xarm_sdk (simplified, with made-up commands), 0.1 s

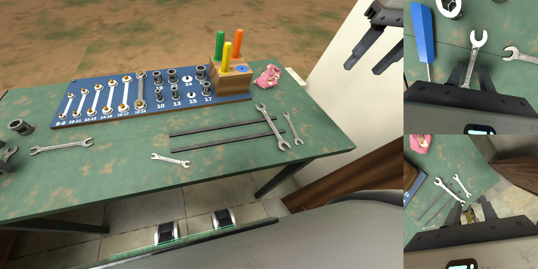R 330 -409 215, 0 0 -100, -51 -86 0, 43. L 369 482 12, 0 0 -100, -1 -100 0, 37. Base. Head -12 55. Camera 110 -15 388, 56 -12 -82, -21 -98 0
right.set_servo_cartesian([329.9, -408.5, 215.2, -179.8, -0.1, -30.5])
right.set_gripper_position(335)
left.set_servo_cartesian([368.7, 481.7, 12.0, -179.9, 0.0, -0.5])
left.set_gripper_position(285)
base.move(0.0, 0.0, 0.0)
head.move(-12.0, 55.1)

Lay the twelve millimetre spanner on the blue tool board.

right.set_servo_cartesian([330.1, -408.2, 215.2, -179.8, -0.1, -30.5])
left.set_servo_cartesian([368.7, 481.9, 11.0, -179.9, 0.0, -0.5])
left.set_gripper_position(0)
base.move(0.1, 0.1, 0.0)
